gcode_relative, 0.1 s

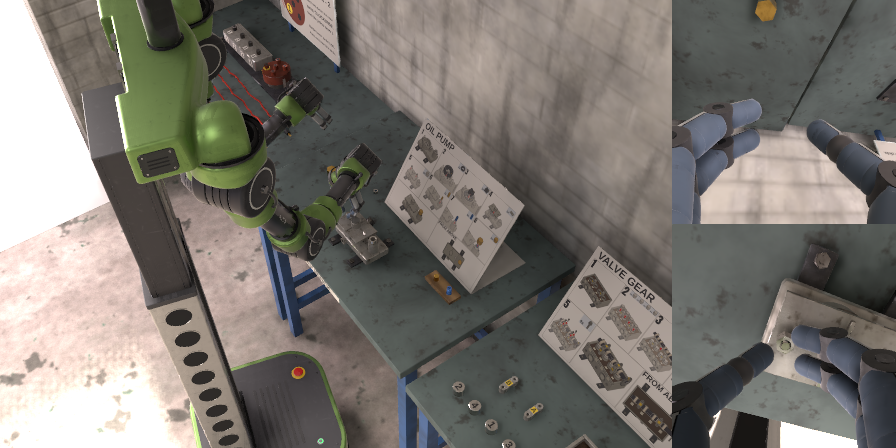R 395 192 937, 1 -1 -100, 65 -76 1, 13, tips 0 -16 145, 12 14 146, -12 14 146. L 400 445 1083, 38 27 -88, -44 89 8, 32, tips 0 25 145, 12 -24 147, -12 -24 147. Base. Camera 36 -1225 2517, 15 65 -75, 95 -30 -8

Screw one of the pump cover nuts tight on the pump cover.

T1 G91 G1 X-0.5 Y-1.0 Z-4.5 A0.1 B0.1 C11.6 S13.8
T2 G91 G1 X-0.3 Y0.0 Z0.1 A0.0 B0.0 C0.0 S32.1
